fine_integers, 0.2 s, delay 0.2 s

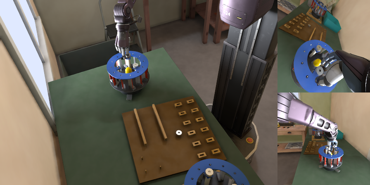R 464 -327 1044, -10 -9 -99, 74 66 -14, 38, tips 12 14 105, 20 64 105, 5 65 105, -8 34 55, -18 33 50. Base. Camera 1038 526 1853, -40 -56 -73, -75 65 -9
46360,-32655,104424,-12631,-28075,1971,3808,1249,1389,10459,2029,6439,10500,497,6476,10527,-840,3391,5531,-1810,3314,4997,0,0,0

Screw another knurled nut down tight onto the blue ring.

46210,-32474,104237,797,-31349,2232,3806,1250,1324,10456,2027,6444,10498,495,6482,10523,-842,3395,5530,-1837,3346,4955,6,7,-1
